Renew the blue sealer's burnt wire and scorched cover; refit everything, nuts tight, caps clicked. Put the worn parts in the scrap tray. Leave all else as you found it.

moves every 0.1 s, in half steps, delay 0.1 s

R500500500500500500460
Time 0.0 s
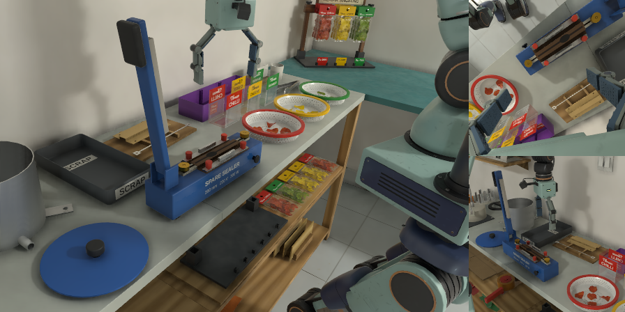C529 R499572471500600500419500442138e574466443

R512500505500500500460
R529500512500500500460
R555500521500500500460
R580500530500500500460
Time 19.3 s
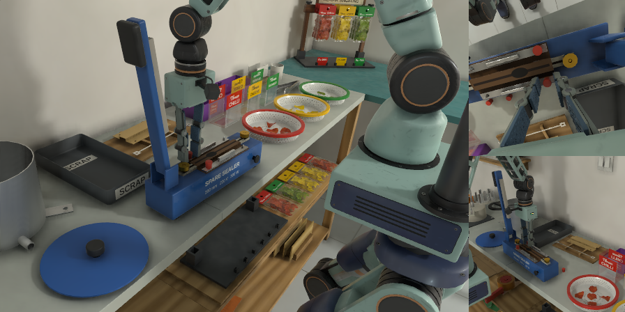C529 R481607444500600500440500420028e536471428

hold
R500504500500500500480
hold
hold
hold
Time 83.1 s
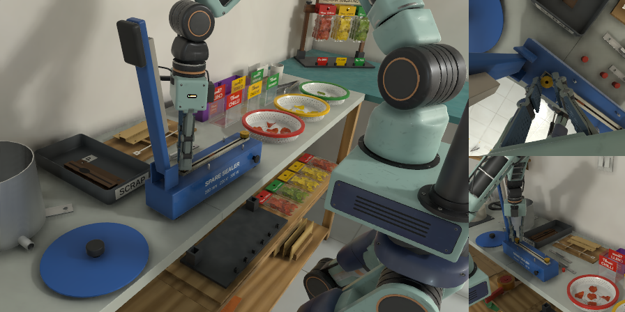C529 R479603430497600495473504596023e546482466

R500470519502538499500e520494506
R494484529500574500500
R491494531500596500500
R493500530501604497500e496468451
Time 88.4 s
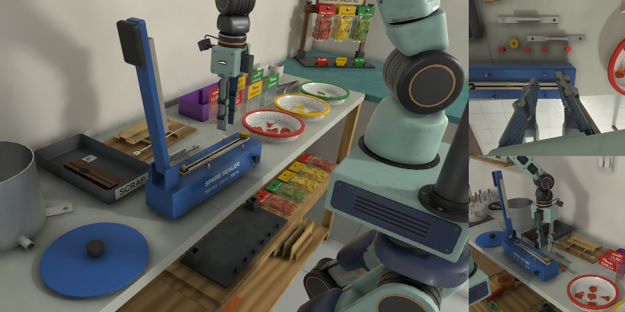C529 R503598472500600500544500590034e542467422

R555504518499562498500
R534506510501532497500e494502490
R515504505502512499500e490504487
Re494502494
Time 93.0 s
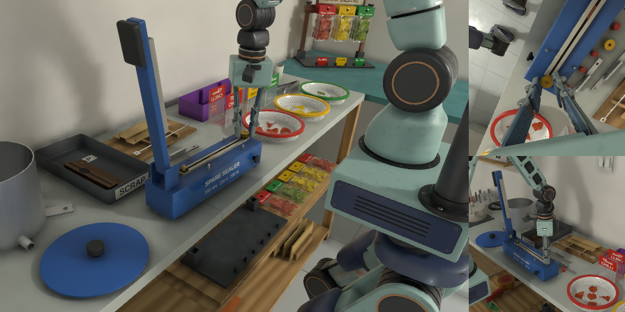C529 R513605475500600501404500472023e551465438

R500498500499392498500
R500498500499394498500
R500498500500394500500
R500500500500392500500
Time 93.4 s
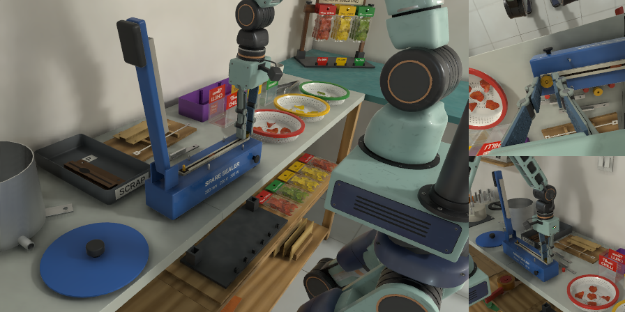C529 R513605475501600500455501411022e555465442

R500500500500392500500
R500500500500392500500
R501500502500394500500
R501500502500394500500
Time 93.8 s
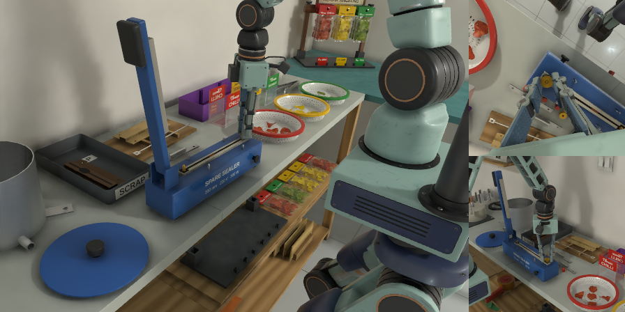C529 R513605475500600500534500406022e558465446

R501500502500394500500
R501500502499394498500
R501500502499394498500
R501500502500394500500
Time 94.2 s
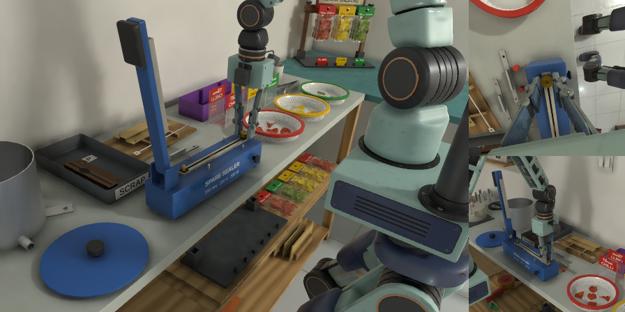C529 R513605475500600500592500460022e562466450

R501500502500394500500
R501500502500392500500
R501500502500392500500
R501500502500398500500
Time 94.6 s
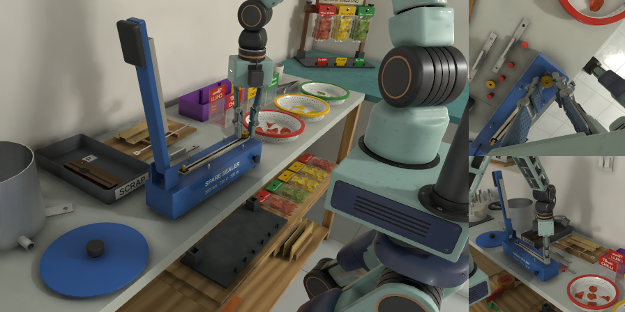C529 R513605475500600500592500539022e566468455

R499500503500422500500
R498500501500458500511
R498500501500516500500
R500500500500568500500
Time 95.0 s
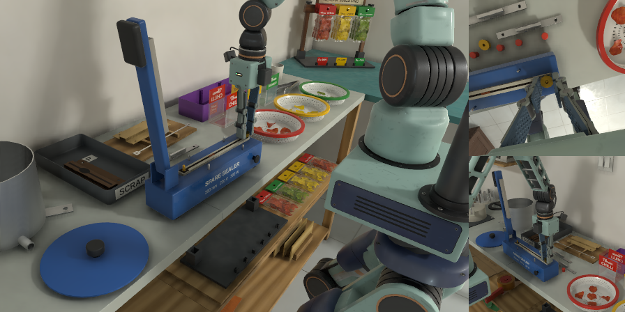C529 R513605475500600500556500583023e569469460

R500500500500594500500
R500500500500604500500
R500500500500608500500
R500500500500608500500
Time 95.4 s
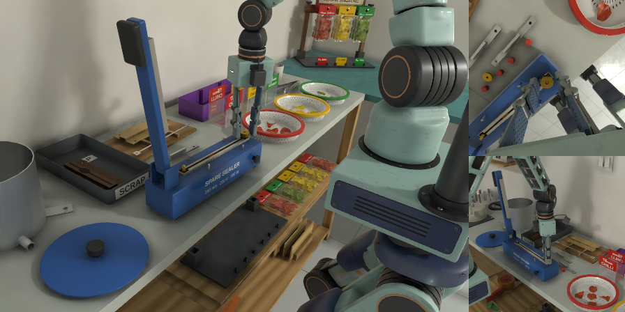C529 R513605475500600500590500543034e566468455

R500500500500608500500
R500500500500606500500
R500498500500608500500
R501500497500606500500
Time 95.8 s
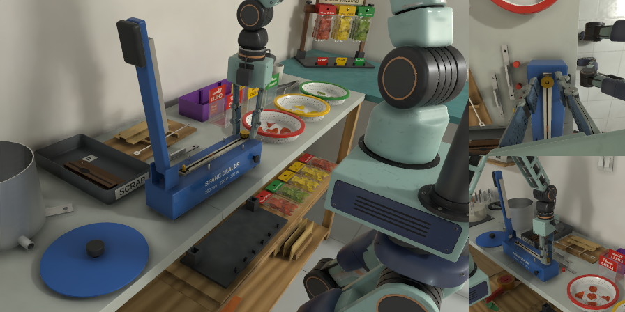C529 R513605475500600500589500454034e562466450

R500500500500606500500
R500500500500608500500
R500500500500608500500
R500500500500606500500
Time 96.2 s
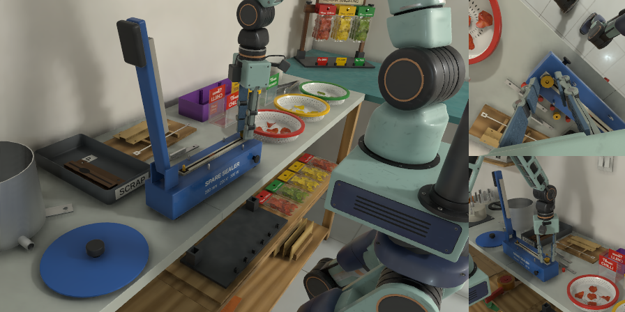C529 R513605475500600500527500404034e558465446

R500500500500608500500
R500500500500608500500
R500500500499608498500
R500500500499606498500
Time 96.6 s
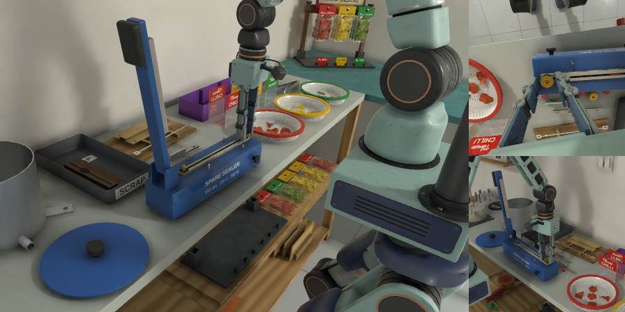C529 R513605475500600500448500414034e555465441

R499500498500606500500
R500500500500608500500
R500500500500606500500
R500500500500608500500
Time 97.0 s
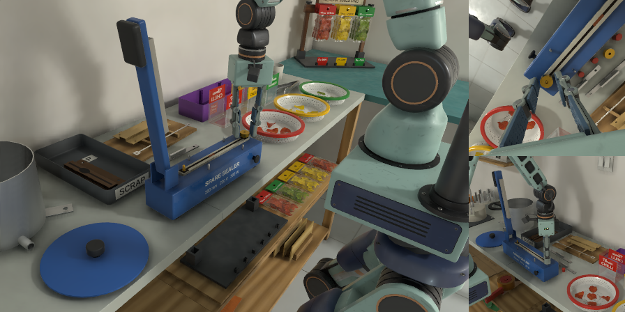C529 R513605475500600500405500469034e551465438

R500500500500608500500
R500500500500608500500
R500500500500606500500
R500500500502608499500
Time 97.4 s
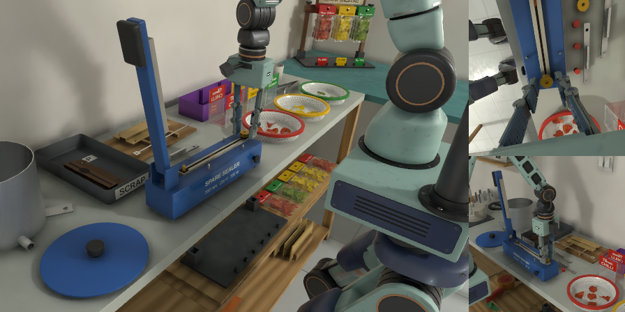C529 R513605475500600500418500557034e547466434

R500500500502608499500
R500500500500608500500
R500502500500606500500e486506485
R500502500500606500500
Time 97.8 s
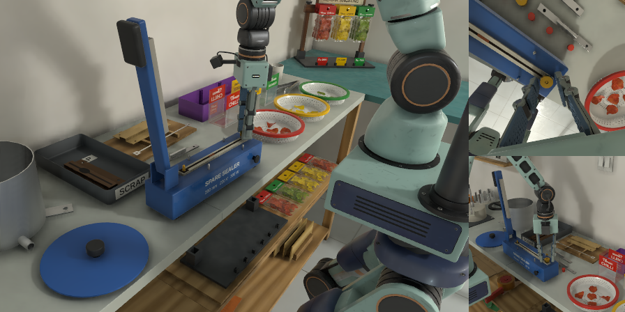C529 R513605475500600500486500599034e543467429

R500500500500606500500
R499500498500604500500
R500500500500586500500
R500500500500560500500e480510479
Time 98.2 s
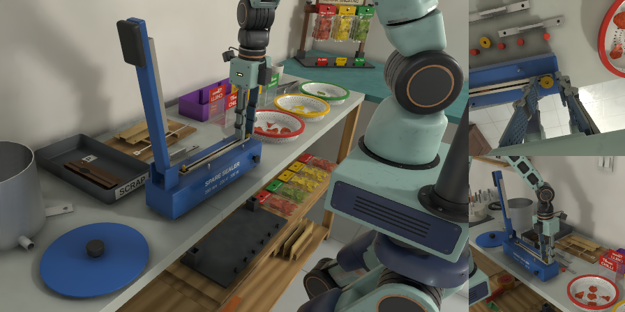C529 R513605475500600500561500579034e539468424

R500500500500532500500
hold
hold
R501500502500460500485
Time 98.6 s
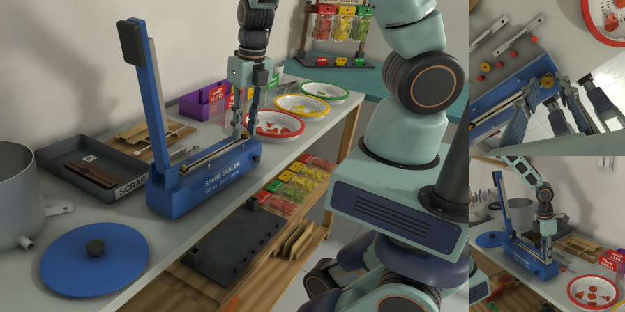C529 R513605475500600500581500558034e537470422

R500500500500420500500
R500500500500402500500
R500500500500394500500
R500500500500392500500
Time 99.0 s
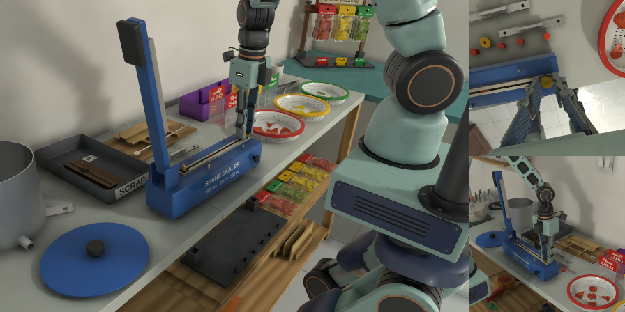C529 R513605475500600500545500589023e540468425

R500498500500392500500
R500498500500392500500
R500498500500392500500
R500498500500390500500
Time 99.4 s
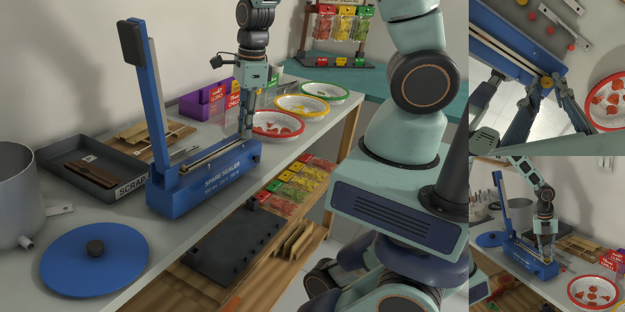C529 R513605475501600500475500597023e544467430

R501498502500392500500
R501498502500392500500
R501498502500392500500
R499498503500392500500
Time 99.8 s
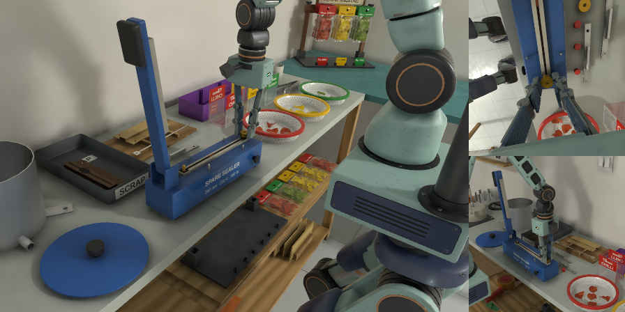C529 R513605475500600501407500537023e549466434

R499498503500392500500
R499498503500392500500
R499498503500392500500
R498498501500392500500
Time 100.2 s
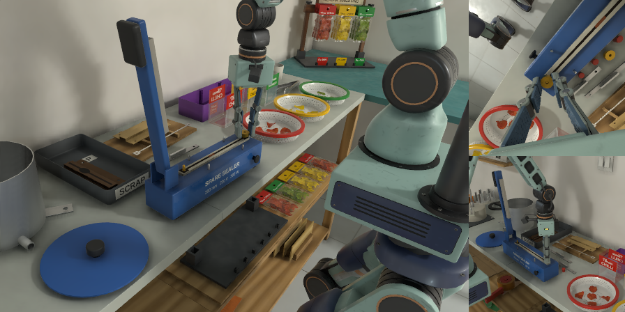C529 R513605475500600500410500457023e552465438

R498498501500392500500
R498498501500392500500
R498498501500390500500
R498498501500390500500
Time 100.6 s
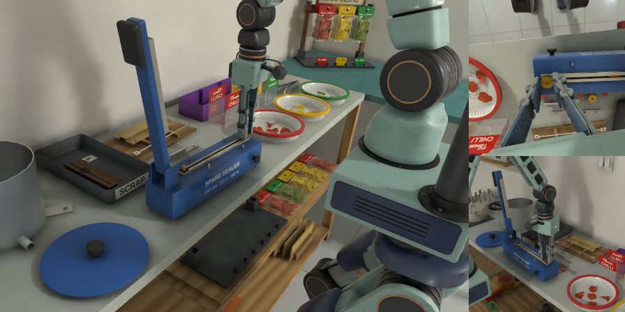C529 R513605475500600500470500405023e556465442

R498498501500392500500
R498498501500392500500
R498498501500392500500
R498498501500392500500
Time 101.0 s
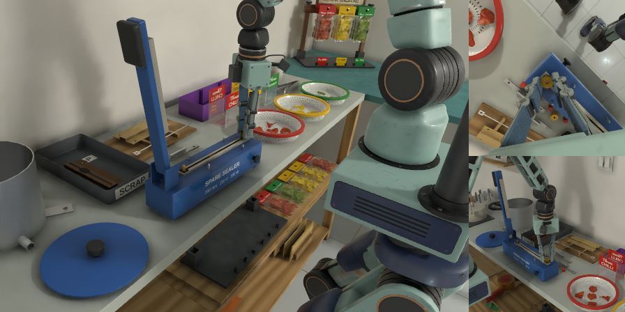C529 R513605475500600500550500413023e559466446

R500498500500392500500
R500498500500392500500
R500498500500392500500
R500498500500390500500
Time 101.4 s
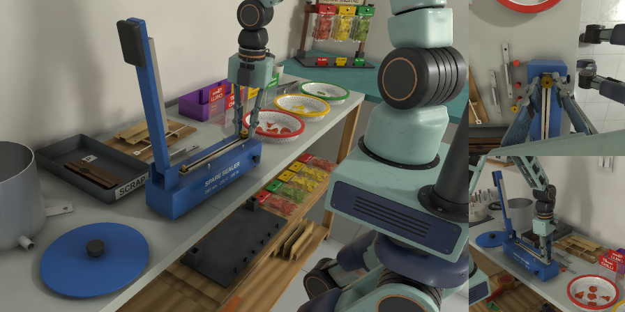C529 R513605475500600500595500467023e562466450

R500500500500390500500
R500500500500392500500
R500500500499398498500
R500500500499422498500
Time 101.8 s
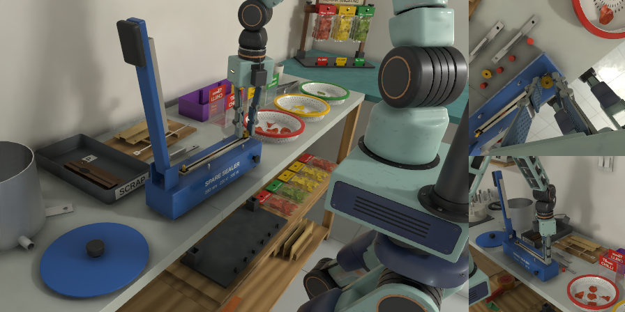C529 R513605475500600501588500548023e567468456

R502500499500456500511
R502500499500514500500
R500500500498568501500
R498500501500596500500
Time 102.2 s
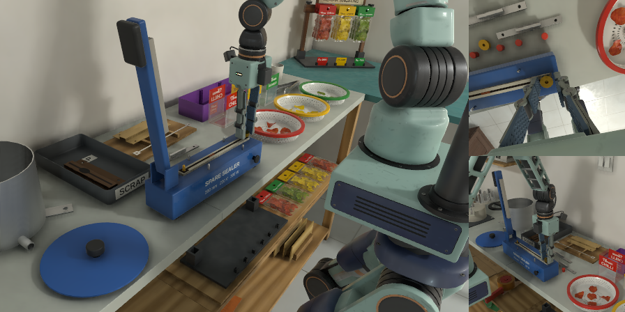C529 R513605475501600500562499579034e568469458

R500500500500606500500
R499498498500606500500
R500500500500608500500
R500500500500606500500
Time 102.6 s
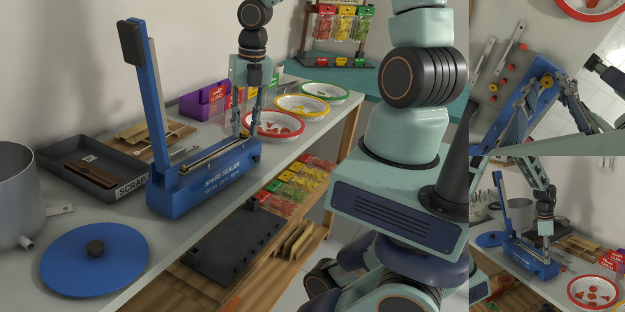C529 R513605475500600500599500514034e564467453

R500500500500608500500
R500500500500606500500
R500500500500608500500
R500500500502608499500
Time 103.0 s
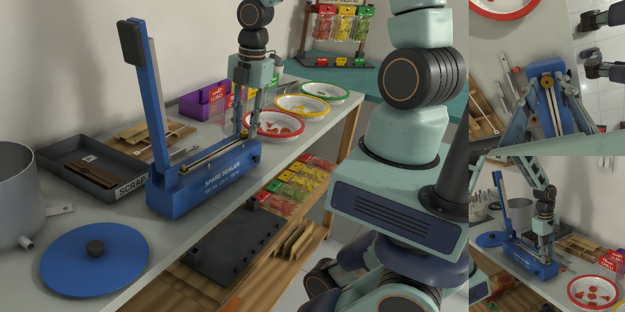C529 R513605475500600500578500438034e561466448

R500500500502608499500
R500500500500608500500
R500500500498606501500
R500500500500608500500
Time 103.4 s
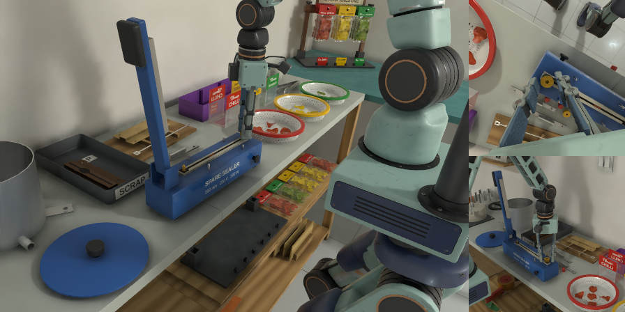C529 R513605475500600500507500400034e557465444

R500500500500608500500
R500500500500608500500
R500500500500606500500
R500500500500608500500
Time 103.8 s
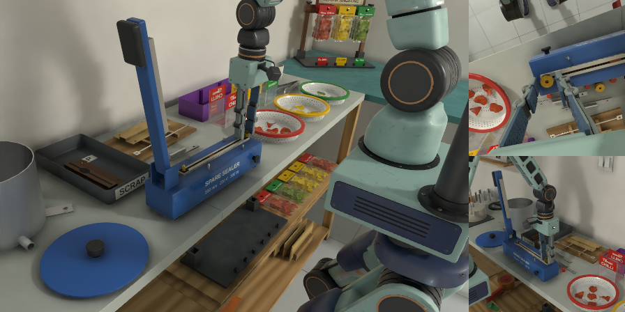C529 R513605475500600500432500426034e554465440

R500500500500608500500
R502500499500606500500
R500500500500608500500
R500500500500606500500
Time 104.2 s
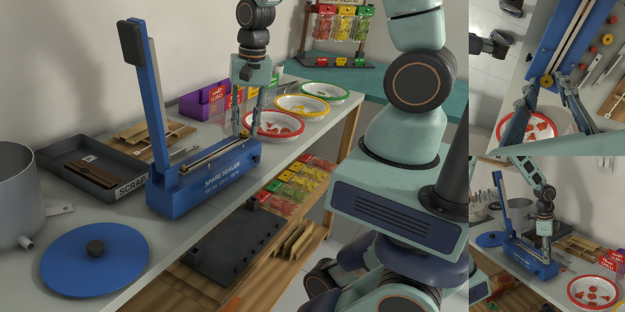C529 R513605475500600500400500500034e550465436

R500500500500606500500
R500500500500608500500
R500500500500608500500
R500500500500606500500
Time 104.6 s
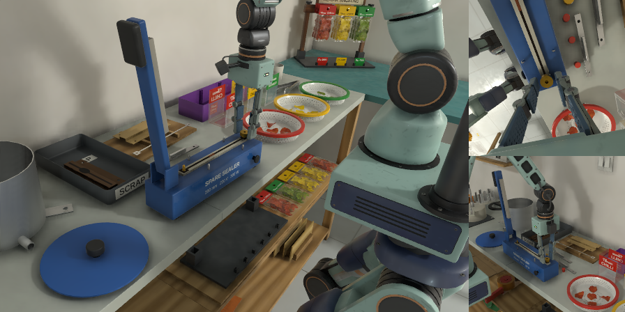C529 R513605475500600500431500573034e546466432

R500500500500608500500
R499500498500606500500
R500500500500606500500
R500500500500608500500
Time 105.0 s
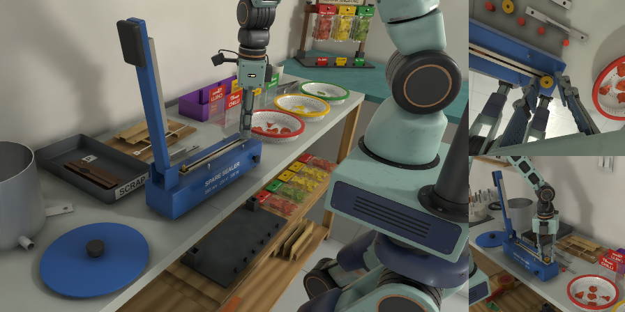C529 R513605475500600500506500600034e542467427

R500500500500604500500
R500500500500584500500
R500502500500560500500
R500500500500532500500
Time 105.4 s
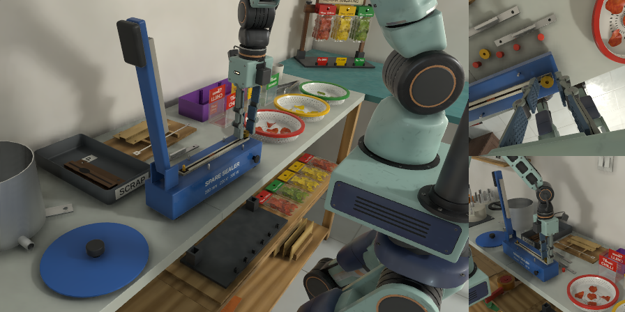C529 R513605475500600500568500574034e538469422

R500500500
hold
hold
R500500500500460500485
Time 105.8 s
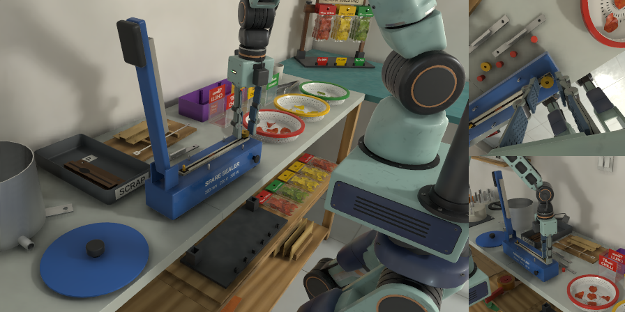C529 R513605475500600500581500558034e537470421

R500500500500422500500
R501500502500402500500
R500498500500396500500
R500498500500392500500
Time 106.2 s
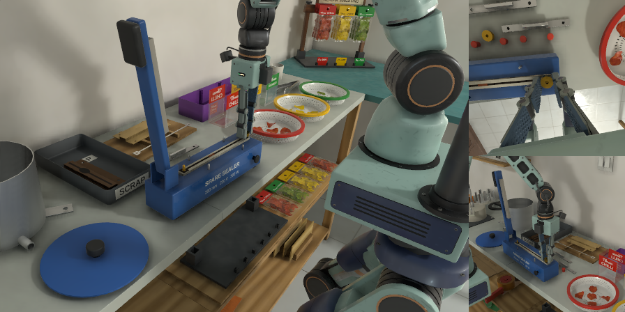C529 R513605475500600500535500594023e540468425

R500498500500392500500
R500498500500390500500
R500498500500392500500
R500498500500392500500
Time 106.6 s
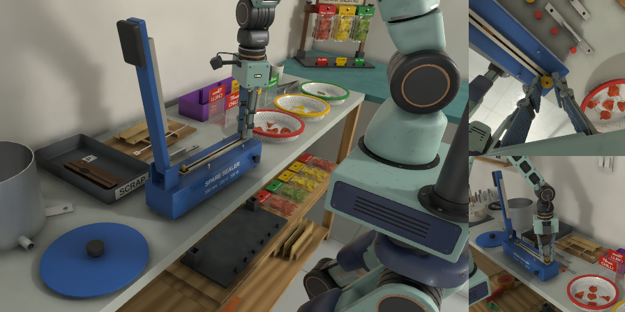C529 R513605475501600500455500589023e544467429

R501498502500390500500
R501498502500392500500
R501498502500392500500
R499498503500392500500
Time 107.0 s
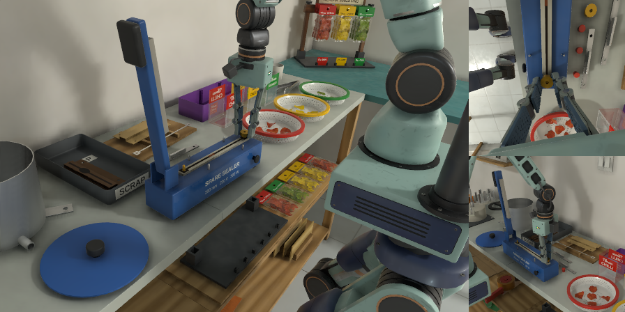C529 R513605475501600500404500528023e548466434

R499498503500390500500
R499498503500392500500
R498498501500392500500
R498498501500392500500
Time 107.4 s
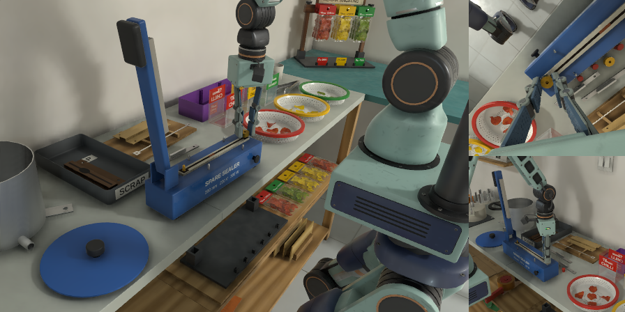C529 R513605475501600500410501457023e552465438

R498498501500392500500
R498498501500392500500
R498498501500392500500
R498498501500392500500
